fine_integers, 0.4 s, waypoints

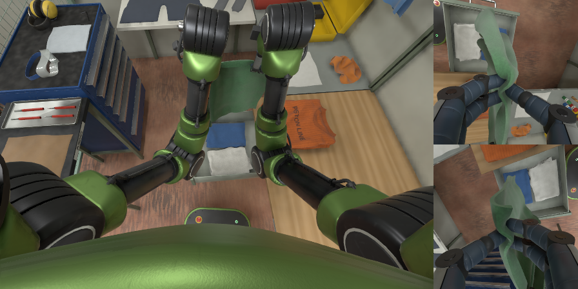R 557 -96 1296, 25 7 -97, -97 8 -24, 0, tips 0 -7 142, 12 9 144, -12 8 144. L 540 41 1295, 25 -4 -97, 95 18 24, 0, tips 0 8 143, 12 -9 145, -12 -9 145. Base. Head 3 66. Camera 94 3 1727, 40 2 -91, 5 -100 0
55675,-9612,129555,-19774,21296,-1730,0,0,-708,14209,1152,880,14439,-1151,757,14432,53972,4125,129523,18697,22291,1912,0,0,795,14251,1151,-869,14467,-1151,-884,14465,0,0,0,510,11521

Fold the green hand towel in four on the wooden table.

55705,-9651,132225,-19780,21300,-1726,32,0,381,13684,1151,35,14062,-1151,-107,14035,54027,4107,132270,18690,22310,1906,0,0,-414,13658,1152,90,14055,-1152,98,14046,5,14,4,509,11521
